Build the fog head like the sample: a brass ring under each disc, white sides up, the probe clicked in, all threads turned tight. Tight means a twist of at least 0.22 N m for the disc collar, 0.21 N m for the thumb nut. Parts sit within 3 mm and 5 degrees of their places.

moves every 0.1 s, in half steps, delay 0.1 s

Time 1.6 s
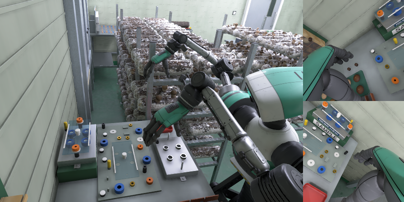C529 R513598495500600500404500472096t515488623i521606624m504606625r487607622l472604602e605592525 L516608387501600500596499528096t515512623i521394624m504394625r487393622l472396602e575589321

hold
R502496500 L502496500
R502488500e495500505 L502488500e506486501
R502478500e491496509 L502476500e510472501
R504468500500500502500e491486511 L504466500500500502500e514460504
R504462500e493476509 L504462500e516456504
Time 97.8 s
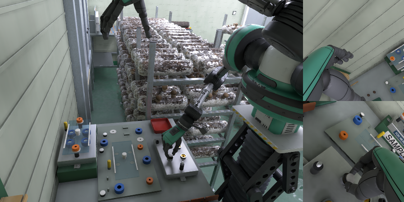C529 R532666426501600501412501453007t515531624i515561625m507545563r489542556l478542551e593605512 L485529396501600500597499523096t515512623i521394624m504394625r487393622l472396602e567510345

R500504500
hold
R500502500
R500502500
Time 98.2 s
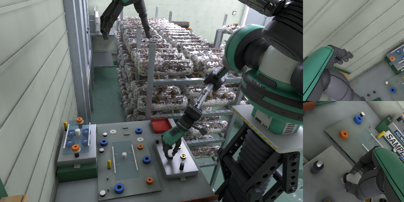C529 R532666426500600501412501453007t515531624i515561625m507545563r489542556l478542551e593605512 L485529396501600500597499523096t515512623i521394624m504394625r487393622l472396602e567510345

R500504500
R500504500
R502506500
R502508500500500500500
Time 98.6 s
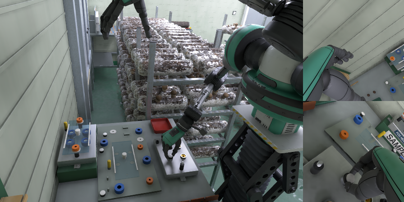C529 R532667426500600501412500453007t515531624i515561625m507545563r489542556l478542551e594606511 L485529396501600500597499523096t515512623i521394624m504394625r487393622l472396602e567510345

hold
R500500500
hold
R500500500
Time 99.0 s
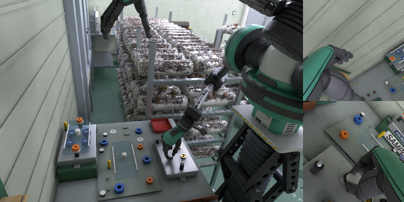C529 R532667426500600501412501453007t515531624i515561625m507545563r489542556l478542551e594606511 L485529396501600500597499523096t515512623i521394624m504394625r487393622l472396602e567510345

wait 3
Rt501506498i501494498
Rt500501500i500499500
Rt500499500i500501500
Rt500499500i500502500
Rt500498500i500502500
R500500502t500497500i500502500
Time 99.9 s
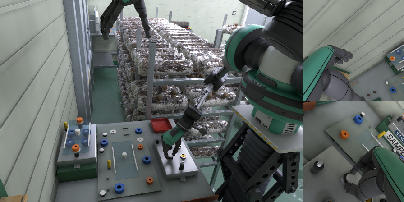C529 R532667426500600501412501453011t515528624i515564625m507545563r489542556l478542551e594606511 L485529396501600500597499523096t515512623i521394624m504394625r487393622l472396602e567510345

Rt500495500i500506500m500500502r500499502l500499502
Rt500497500i500505500m500499506r500498506l500499503
Rm500499504
Rm499500506l501499505
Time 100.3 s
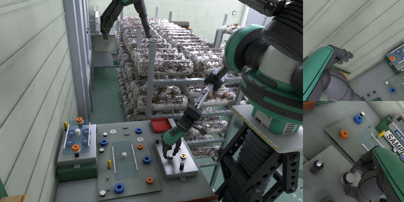C529 R532667426500600501412501453017t515525624i515569626m507544568r490540562l478540554e594605512 L485529396501600500597499523096t515512623i521394624m504394625r487393622l472396602e567510345

R500492498500492500500m499500505r500500502
R498478498500478500500m500500502r501500502l501499504
R491462493500464500500m500500502
R476448483498458502500m500500502r500500502
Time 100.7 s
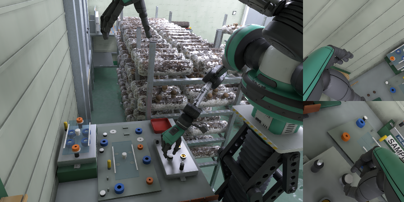C529 R531663426500600501419501441017t515525624i515569626m506544571r490540564l479539559e589602515 L486529396501600500597499523096t515512623i521394624m504394625r487393622l472396602e567510345

R459440471498458500500r500500502l500500501
R439434458500460500500
R426436450500460500500m500500501
R420438446498458500500
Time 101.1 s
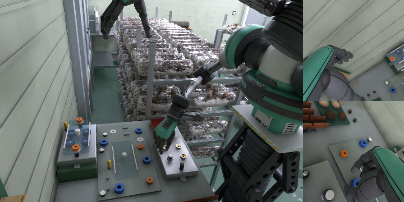C529 R517649416500600501443500418017t515525624i515569626m506544574r490540566l479539560e573598511 L485529396501600500597499523096t515512623i521394624m504394625r487393622l472396602e567510345

R418444443498460500500
R417446441498466500500
R415450439500472500500
R415452439500478502500
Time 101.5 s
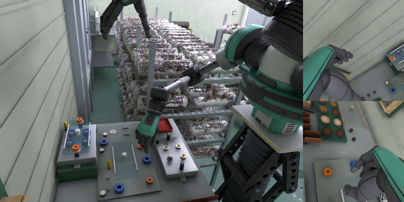C529 R499638404500600500463501407017t515525624i515569626m506544574r490540566l479539560e557596497 L485529396501600500597499523096t515512623i521394624m504394625r487393622l472396602e567510345

R413456439500482502500
R413458441498486502500
R411460440498490500500
R409462440500494502500
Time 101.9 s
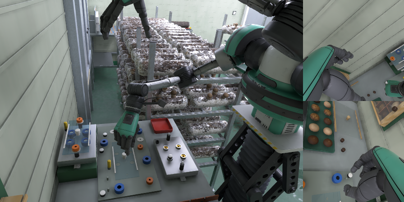C529 R481629392501600500473500404017t515525624i515569626m506544574r490540566l479539560e544590478 L485529396501600500597499523096t515512623i521394624m504394625r487393622l472396602e567510345

R414466443500496502500
R426474448500498502500
R439484458500498502500
R453492470
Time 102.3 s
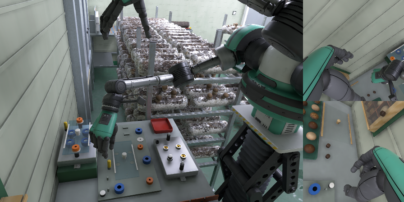C529 R468625382501600500475500403017t515525624i515569626m506544574r490540566l479539560e537578457 L485529396501600500597499523096t515512623i521394624m504394625r487393622l472396602e567510345

R470498482
hold
hold
hold
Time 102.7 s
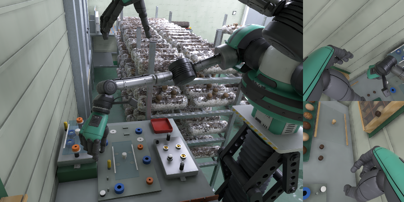C529 R464625380500600500475500403017t515525624i515569626m506544574r490540566l479539560e536574450 L485529396501600500597499523096t515512623i521394624m504394625r487393622l472396602e567510345

hold
hold
hold
R500506500 L500504500
R500516500e502520496 L500514500e500516500
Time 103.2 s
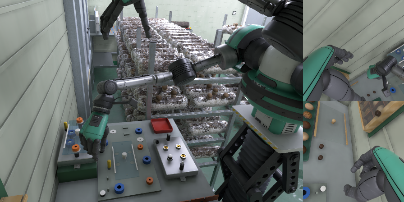C529 R464625380500600500475500403017t515525624i515569626m506544574r490540566l479539560e536574451 L485529396501600500597499523096t515512623i521394624m504394625r487393622l472396602e567510345

R500528500e503538494 L500528500e500530500
R500542500e502554496 L500542500e498544500
R498546500e502556496 L500548500e498548498
R500556500e503558494 L500556500e497550494
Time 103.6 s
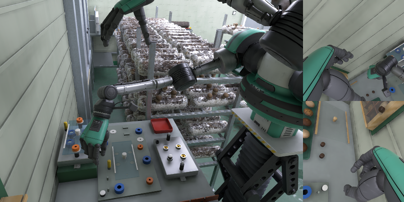C529 R464632380500600500475500403017t515525624i515569626m506544574r490540566l479539560e537584450 L485536396501600500597499523096t515512623i521394624m504394625r487393622l472396602e567518344

R500552500e502556496 L500552500e497548494
R500544500e500552500 L500544498e496544498
R500540500e498552502 L500540500e496544498
R500540500e498552504 L500538500e496542500
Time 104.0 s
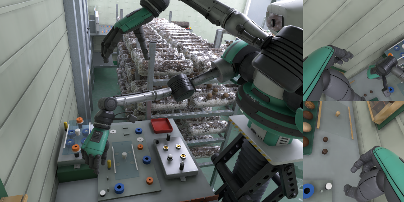C529 R464643380500600500475500403017t515525624i515569626m506544574r490540566l479539560e537595449 L485547396501600500597499523096t515512623i521394624m504394625r487393622l472396602e566528343

R500540500e498554504 L500540500e496542498
R500542502e498554502 L500542500e494544497
R500540502e498554502 L500540500e494542497
R502540500e498552502 L500538500e494540497
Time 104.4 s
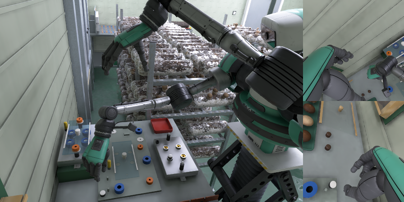C529 R464652380500600500475500403017t515525624i515569626m506544574r490540566l479539560e536606450 L485556396501600500597499523096t515512623i521394624m504394625r487393622l472396602e565537342

R502538500e496550503 L500538500e494540497
R500536500e496550503 L502538500e495540495
R500538500e496552501 L502540500500500498500e495542495
R500540500e496554501 L500540500e493540495
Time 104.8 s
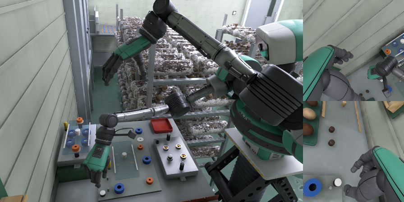C529 R464660380500600500475500403017t515525624i515569626m506544574r490540566l479539560e536617451 L485564396501600500597499523096t515512623i521394624m504394625r487393622l472396602e563546341

R500538500e496554503 L500538500500500500500e493540495
R502536500e496556503 L502536500e493540493
R502532500e496554503 L502530500e493538495
R500520500e494548501 L502520500e494532499
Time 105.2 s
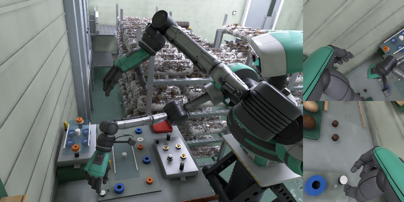C529 R464669380500600500475500403017t515525624i515569626m506544574r490540566l479539560e535629451 L485573396501600500597499523096t515512623i521394624m504394625r487393622l472396602e562554340

Re496528500 L504508500e498518500
L504500500
hold
hold
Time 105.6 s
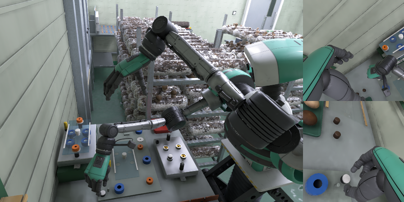C529 R463669380500600500475500403017t515525624i515569626m506544574r490540566l479539560e534632451 L485573396501600500597499523096t515512623i521394624m504394625r487393622l472396602e562556340

R502502500
R500504500
R500512498500496500500
R502520496500494500500
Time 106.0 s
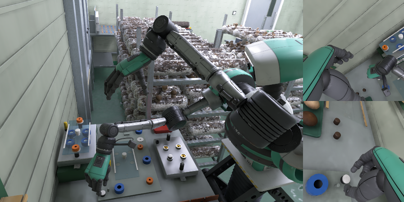C529 R464670380500600500475500403017t515525624i515569626m506544574r490540566l479539560e534632451 L485574396501600500597499523096t515512623i521394624m504394625r487393622l472396602e562556340

R504522497500494500500
R502520498500496500500
R500516500
hold
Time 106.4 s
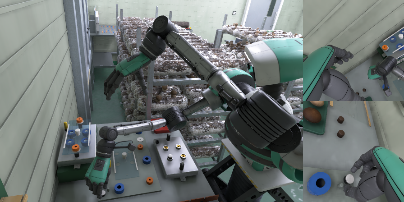C529 R464674379500600500479500402017t515525624i515569626m506544574r490540566l479539560e535633450 L485574396501600500597499523096t515512623i521394624m504394625r487393622l472396602e562556340

hold
hold
Rt500505500i499495500
hold
Rt500505500i500494500
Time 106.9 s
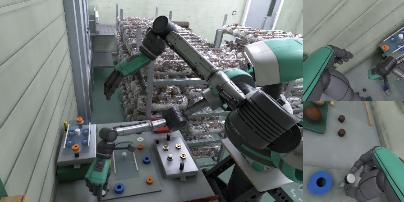C529 R464674379500600500479500402014t515527624i515567626m506544574r490540566l479539560e535633450 L485574396501600500597499523096t515512623i521394624m504394625r487393622l472396602e561556340

Rt500505500i501494500
Rt500504500i501494500
Rt500501499i500497499
Rt501505498i501494498m500500499l500500499
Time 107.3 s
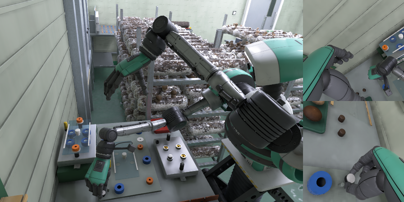C529 R464674379500600500479500402008t515530625i515562626m506544574r490540566l479539560e535633450 L485574396501600500597499523096t515512623i521394624m504394625r487393622l472396602e562556340

Rt501510497i501490496m500500497r500500497l500500497
R502496500t501512497i502489497l501500497
R502488500m500500497r500500497
R500482500t501512497m500500497r500500497l501501498
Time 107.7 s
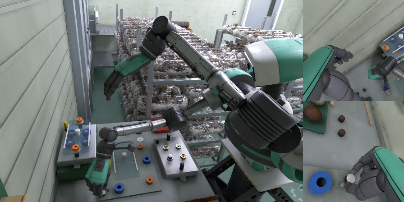C529 R464674379500600500479500402007t515531624i516561626m506544571r490540563l479539557e535633450 L485574396501600500597498523096t515512623i521394624m504394625r487393622l472396602e561556340

R500482500m500500497l501500498
R500486500i501489496m500500497r500500497l500500498
R500492500t501511497m500500497r500500497l500500498
hold
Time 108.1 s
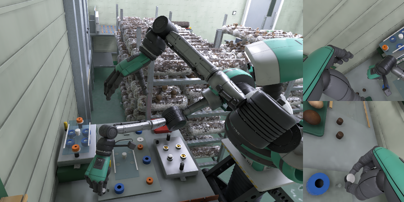C529 R464671379500600500479500402007t515531624i515561625m506544567r491540559l479540554e534632450 L485574396501600500597499523096t515512623i521394624m504394625r487393622l472396602e561556340

Rm500500497r500501498l500501498
hold
R502496500 L502498500
R500488500m500501498r499501499l500501499e500486496 L502488500500500502500e502490500
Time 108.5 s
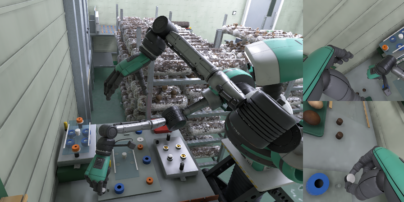C529 R464670379500600500479500402007t515531624i515561625m507544564r491541558l479541552e534632451 L485574396501600500597499523096t515512623i521394624m504394625r487393622l472396602e562556340

R500476500e503470492 L502476500e506478503
R500460498e507454491 L504462500e509464505
R502454500r500501499l500501499e507448491 L504456500e509456509
R502446500e507442491 L502446502e511452511
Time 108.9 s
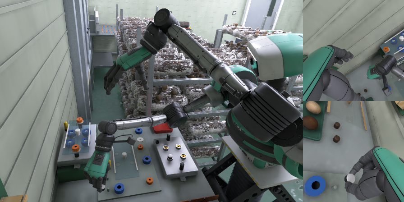C529 R464662379500600500479500402007t515531624i515561625m507545563r490542556l478542551e535624449 L486565396501600500597499523096t515512623i521394624m504394625r487393622l472396602e563549341

R502448500e507442493 L502448502e509452511
R500452500e507442493 L500452500e507454509
R500458500e507444493 L498458500e507456507
R500458500e505444493 L498456500e507456505
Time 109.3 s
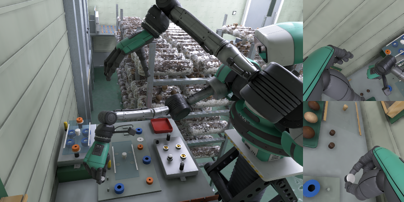C529 R464652379500600500479500402007t515531624i515561625m507545563r490542556l478542551e536612447 L486556396501600500597499523096t515512623i521394624m504394625r487393622l472396602e565539343

R500460500e507446493 L500460500e506458503
R500460500e505446493 L500460500e506458503
R500460500e505448493 L500460500e503458504
R500460500e505448495 L500460500e504458502
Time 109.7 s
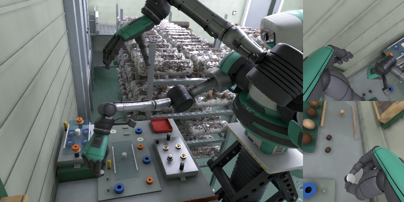C529 R464643379500600500479500402007t515531624i515561625m507545563r490542556l478542551e537600446 L486546396501600500597499523096t515512623i521394624m504394625r487393622l472396602e566530345

R500462500e505448495 L500462500e504458502
R500462500e505448495 L500462500e504458502
R500460500e505450495 L500460500e501458504
R500458500e503450494 L498460500e501458504
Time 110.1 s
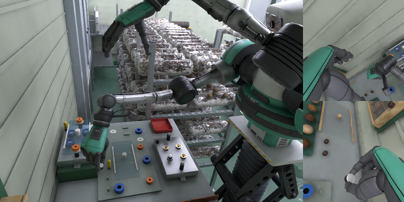C529 R464636379500600500479500402007t515531624i515561625m507545563r490542556l478542551e538590445 L486539396501600500597499523096t515512623i521394624m504394625r487393622l472396602e567522345

R500458500e503452494 L498460500e502458502
R500462500e503452494 L500462500e502460500
R500466500e503454494 L500464500e500462498
R502472500e503456494 L500472500e499464496
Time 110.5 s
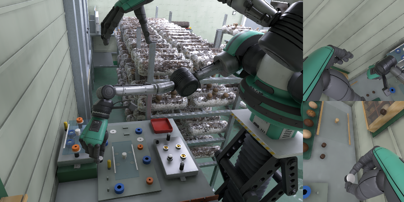C529 R464628379500600500479500402007t515531624i515561625m507545563r490542556l478542551e539580443 L485531396501600500597499523096t515512623i521394624m504394625r487393622l472396602e567513345

R502484500e503472494 L500484500e499476496
hold
hold
hold
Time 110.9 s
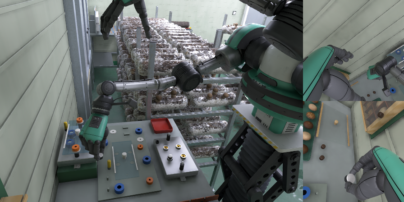C529 R464626379500600500479500402007t515531624i515561625m507545563r490542556l478542551e539576443 L485529396501600500597499523096t515512623i521394624m504394625r487393622l472396602e567510344

hold
L502496500
R503496504
R514496514
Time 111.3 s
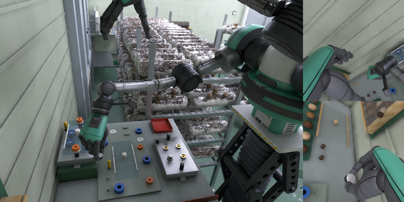C529 R464626380500600500479500402007t515531624i515561625m507545563r490542556l478542551e539577443 L485529396501600500597499523096t515512623i521394624m504394625r487393622l472396602e567510345

R527502528e512554546
R541512539500498500500e521568561
R554522555e529574574
R568530567500496498500e536572595
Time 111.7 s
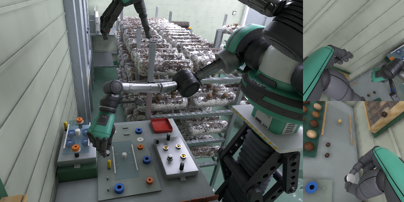C529 R473629389499600500480500402007t515531624i515561625m507545563r490542556l478542551e544590455 L485529396501600500597499523096t515512623i521394624m504394625r487393622l472396602e567510345

R577536574500494498500e543566604
R581542579500494498500
R579542578500492498500
R577542578500490498500
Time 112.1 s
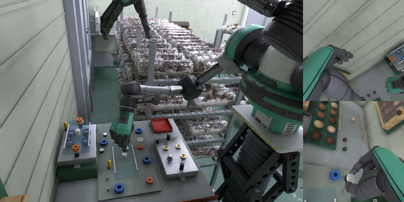C529 R488636403499600500484500401007t515531624i515561625m507545563r490542556l478542551e555603475 L485529396501600500597499523096t515512623i521394624m504394625r487393622l472396602e567510345

R577544578500488498500
R577546578500486498500
R575546578500482500500
R573548578500476500500
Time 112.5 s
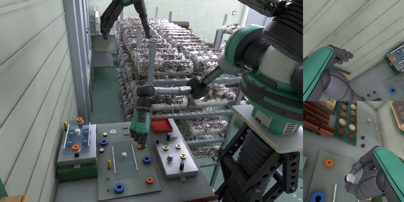C529 R506647421499600500496500400007t515531624i515561625m507545563r490542556l478542551e569608492 L485529396501600500597499523096t515512623i521394624m504394625r487393622l472396602e567510345

R573548578500470498500 L500498500
R573550578502464498500
R570548571502460500500
R559544562500458500500
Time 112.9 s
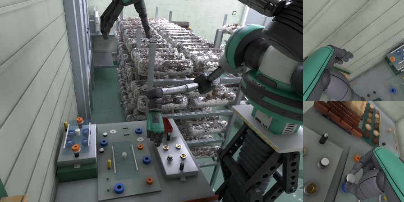C529 R521657436499600500522501403007t515531624i515561625m507545563r490542556l478542551e580606505 L485529396501600500597499523096t515512623i521394624m504394625r487393622l472396602e567510345

R546536548500458500500
R534530536500460500500
R519522523500468500500
R507510509502482498500
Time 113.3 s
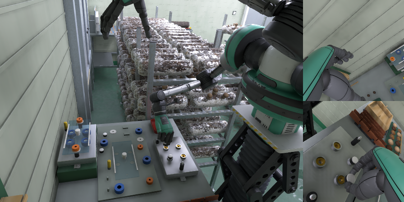C529 R528662443499600500546500411007t515531624i515561625m507545563r490542556l478542551e581604509 L485529396501600500597499523096t515512623i521394624m504394625r487393622l472396602e567510345

hold
R500498500
hold
R502502500
R502506498
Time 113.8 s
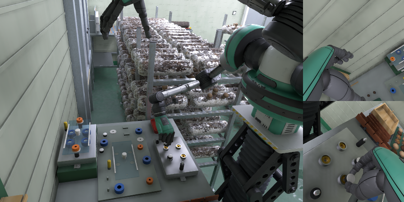C529 R528662443500600501547501412007t515531624i515561625m507545563r490542556l478542551e581604509 L485529396501600500597499523096t515512623i521394624m504394625r487393622l472396602e567510345

R502510498
R502510498
R502510500
R500508500
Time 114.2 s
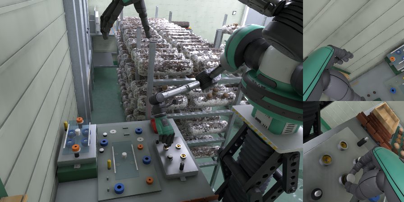C529 R528665442500600501547501412007t515531624i515561625m507545563r490542556l478542551e581605508 L485529396501600500597499523096t515512623i521394624m504394625r487393622l472396602e567510345

R500506500
R500506500
R500506500
R500504500
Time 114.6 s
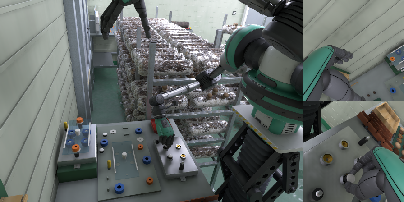C529 R528666442500600501547501412007t515531624i515561625m507545563r490542556l478542551e581605508 L485529396501600500597499523096t515512623i521394624m504394625r487393622l472396602e567510345

R500504500
hold
R500502500
R500504500
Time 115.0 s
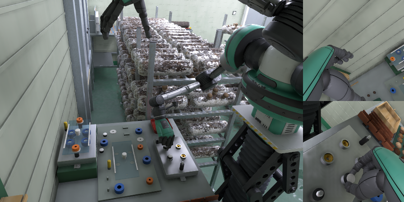C529 R528667442500600500547500412007t515531624i515561625m507545563r490542556l478542551e581605507 L486529396501600500597499523096t515512623i521394624m504394625r487393622l472396602e567510345

R500506500
hold
R500500500t502511497i502491498r500501500
hold
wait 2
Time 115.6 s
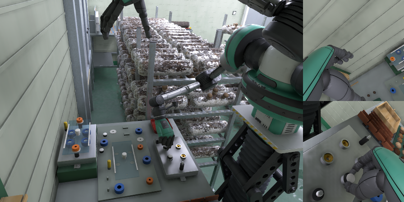C529 R528667442500600500547501412007t516531624i516561626m507545563r490543556l478542551e581605507 L485529396501600500597499523096t515512623i521394624m504394625r487393622l472396602e567510345

hold
hold
Rt500507498i500494498
Rt500501500i500499500
R500500502t500499500i500501500
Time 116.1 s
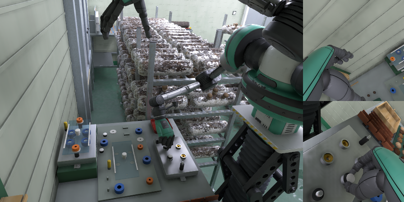C529 R528667442500600501547501412008t516531624i516562626m507545563r490543556l478542551e581605507 L485529396501600500597499523096t515512623i521394624m504394625r487393622l472396602e567510345

Rt500499500i500502500
R500500500t500498500i500502500
Rt500497500i500502500
Rt500496500i500504500
Rt500498500i500504500
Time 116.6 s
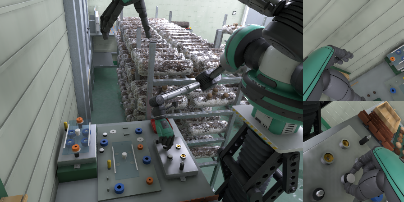C529 R528667442500600501547501412012t515528624i516565626m507545563r490543556l478542551e581605507 L485529396501600500597499523096t515512623i521394624m504394625r487393622l472396602e567510345

Rm500500501r500500501l500499501
Rm500499505r500499502l500498503
R500496500500502500500i499500500m500498507r500498506l501497504
R500488500498510500500m500498508r500499504l500499504
